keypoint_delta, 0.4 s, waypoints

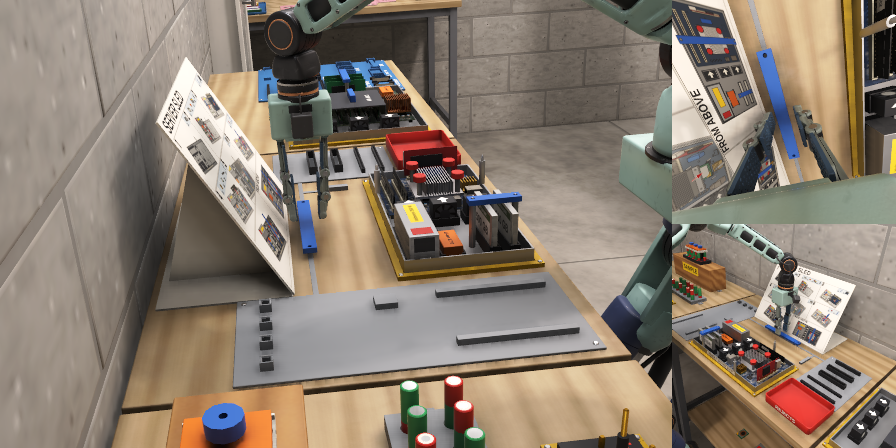R -75 466 1159, 0 100 0, 99 0 10, 34. Base. Camera 511, -2 40 92, 100 6 0

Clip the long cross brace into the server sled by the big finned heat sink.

R499514499502499502502499502 B500500500
